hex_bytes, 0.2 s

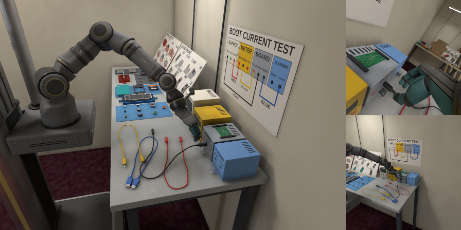R 90 459 661, 31 95 3, 31 -7 -95, 22, tips 13 22 104, 18 56 105, 4 57 105. Base. Camera 541, 1 49 87, 100 -2 0

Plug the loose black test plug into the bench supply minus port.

76F70D7AA8B48235BBB96800800800800800800800800800800800800
